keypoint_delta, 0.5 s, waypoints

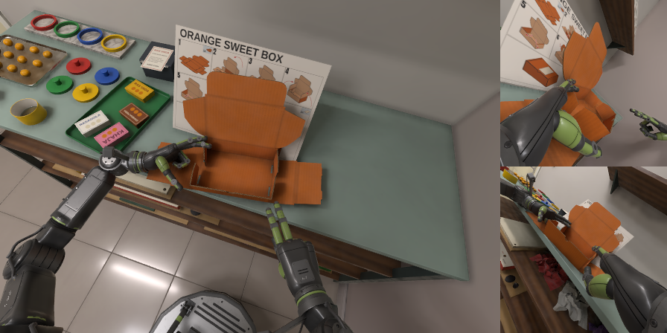R 107 587 85, -8 91 40, -21 -41 89, 58, tips 24 76 101, 27 144 96, 4 154 102, -9 38 59, -21 38 54. L -127 599 294, 83 12 -54, -55 20 -81, 96, tips 16 10 124, 28 -144 96, 21 -132 118, -10 -37 59, -21 -38 54. Base. Camera 1510, 6 89 46, 100 -6 0

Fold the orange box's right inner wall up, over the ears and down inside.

R563581461501502486478510482t500499500i500500500m500500500r500500500l500500500 L501509500499493499500505500t500500500i498500500m488510504r500500500l501500500 B500500500
